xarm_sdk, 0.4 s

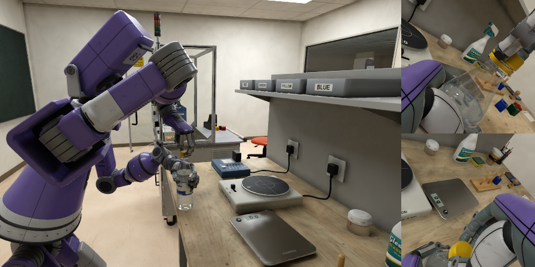R 371 -27 216, 0 0 -100, 56 -83 0, 21, tips 25 28 124, 24 65 125, 7 63 124, -10 41 58. L 364 -52 116, -22 -94 -25, -97 22 0, 25, tips 17 -28 122, 21 -69 124, 4 -68 124, -12 -76 121. Camera 246 -822 459, 22 95 -21, 97 -23 0
right.set_servo_cartesian([371.3, -26.9, 216.3, 180.0, -0.2, 33.9])
right.set_gripper_position(187)
right.move_thumb(25.5, 27.7, 124.0)
right.move_index(23.6, 65.0, 125.3)
right.move_middle(7.4, 62.5, 124.4)
right.move_ring(-9.8, 40.8, 57.6)
left.set_servo_cartesian([364.4, -51.9, 115.9, -179.3, -75.2, -103.7])
left.set_gripper_position(225)
left.move_thumb(16.8, -28.2, 121.8)
left.move_index(20.8, -69.3, 123.5)
left.move_middle(4.0, -68.1, 124.3)
left.move_ring(-11.8, -76.0, 121.1)

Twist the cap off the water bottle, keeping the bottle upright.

right.set_servo_cartesian([371.4, -28.1, 216.6, 179.9, -0.1, 65.2])
right.set_gripper_position(18)
right.move_thumb(15.1, 66.7, 105.4)
right.move_index(20.6, 42.4, 116.3)
right.move_middle(5.3, 47.5, 117.2)
right.move_ring(-9.7, 41.7, 56.4)
left.set_servo_cartesian([364.5, -50.8, 111.2, -181.2, -75.1, -101.9])
left.set_gripper_position(93)
left.move_thumb(13.8, -57.4, 110.7)
left.move_index(20.5, -50.3, 118.4)
left.move_middle(4.3, -56.2, 119.6)
left.move_ring(-11.5, -69.9, 120.1)
